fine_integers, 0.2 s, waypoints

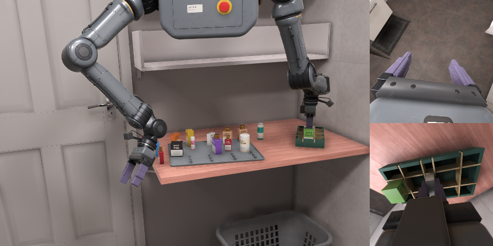R 439 -438 61, 0 0 -100, 98 -20 0, 18. L -204 271 53, -59 33 -74, 70 67 -26, 94. Base. Camera -1236 -111 536, 95 17 -25, 16 -99 -4
43928,-43759,6112,-24275,-19872,7,1809,-20423,27084,5303,-10470,-21606,-587,9400,0,0,0

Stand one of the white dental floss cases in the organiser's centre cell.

43947,-43778,5882,-24223,-20019,-8,2809,-20468,27140,5287,-10430,-21704,-655,9400,-17,23,0
